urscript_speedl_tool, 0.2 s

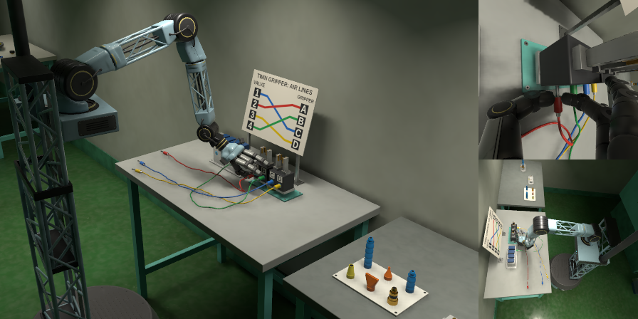R 60 1054 2177, 72 66 -22, 40 -65 -65, 10, tips 0 -18 158, 30 95 176, 0 15 161, -30 95 176. Base. Camera 1116, 0 41 91, 100 0 0

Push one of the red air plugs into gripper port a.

speedl(in_tool([0.000, 0.000, 0.000, 0.00, 0.00, 0.00]), a=5)
rq_move(224)
set_thumb([0.000, -0.022, 0.000])
set_index([0.000, 0.025, -0.013])
set_middle([0.000, 0.029, -0.003])
set_ring([0.000, 0.026, -0.013])
set_base([0.000, 0.000, 0.00])
